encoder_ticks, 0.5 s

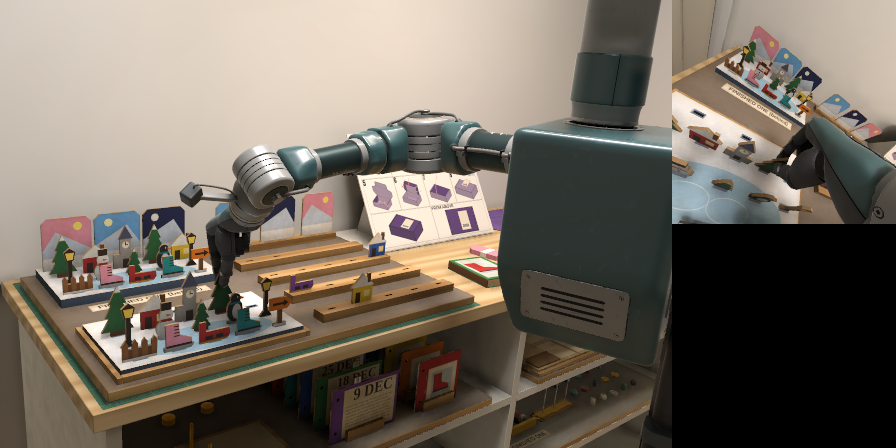R joints 88 23 -96 95 -132 90 -79, 605 -16 897, 4 -1 -100, 90 -44 4, 0, tips 15 39 124, 17 52 125, 6 45 63, -10 42 56, -22 42 51. Torso joints 642. Base. Camera -88 752 1280, 51 -82 -27, -84 -54 6
3044,2304,958,3130,548,3077,1153,0,15,39,124,17,52,125,6,45,63,-10,42,56,-22,42,51,642,0,0,2048

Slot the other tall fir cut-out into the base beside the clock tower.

3040,2303,951,3135,534,3077,1165,0,16,43,122,17,48,124,6,44,63,-11,42,56,-22,42,51,642,0,0,2048
